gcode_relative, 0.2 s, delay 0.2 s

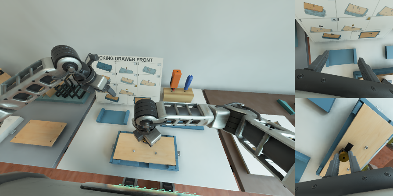R 264 27 90, 0 0 -100, -71 -71 0, 25. L 426 234 196, 33 -10 -94, -29 -96 0, 80. Base. Camera 118 7 532, 65 6 -76, 9 -100 0

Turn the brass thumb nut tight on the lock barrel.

T1 G91 G1 X0.0 Y0.0 Z0.0 A0.0 B0.0 C0.4 S39.6
